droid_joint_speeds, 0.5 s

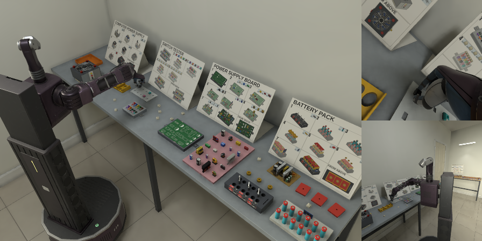R joints 90 21 -117 68 59 -55 86, 654 -125 27, 0 0 -100, 94 -34 0, 6, tips 13 25 104, 13 50 105, 6 37 61, -8 34 54, -18 33 49. Torso joints 595. Base. Camera -810 -1262 1210, 67 39 -64, 46 -89 -6

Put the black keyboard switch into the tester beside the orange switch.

[0.29, 0.51, -0.11, 1.03, -0.24, -0.29, 0.43, 0.97, 0.000, 0.000, 0.000, 0.000, 0.000, 0.000, 0.000, 0.000, -0.002, 0.000, 0.000, 0.000, 0.002, 0.002, -0.002, 0.001, 0.000, 0.000, 0.000]
